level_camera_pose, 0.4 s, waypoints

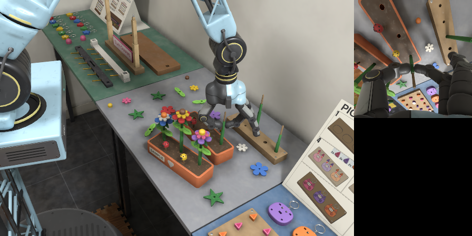R 158 677 800, 8 100 1, 100 -8 3, 5, tips 0 -17 158, 30 95 176, 0 12 160, -30 94 176. Camera 794, 1 63 78, 100 -2 0
R539669450508600501600492503005t500500500i500500500m500500500r500500500

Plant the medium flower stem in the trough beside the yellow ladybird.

R539669450508600501600492503024t500491500i500518491m500510500r500517491
